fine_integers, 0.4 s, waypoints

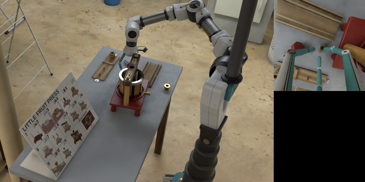R 606 -249 39, 0 0 -100, -1 100 0, 35, tips 0 -24 200, 21 13 200, -20 11 199. Base. Camera -194 1241 1378, 33 -67 -66, -87 -50 7
60621,-24891,3880,-154,31408,13,3451,0,-2383,19991,2100,1271,19990,-1956,1131,19896,0,0,0

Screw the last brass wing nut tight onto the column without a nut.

59060,-24638,5227,-123,31417,12,3404,0,-2377,19994,2079,1247,19992,-1973,1133,19894,8,-11,2
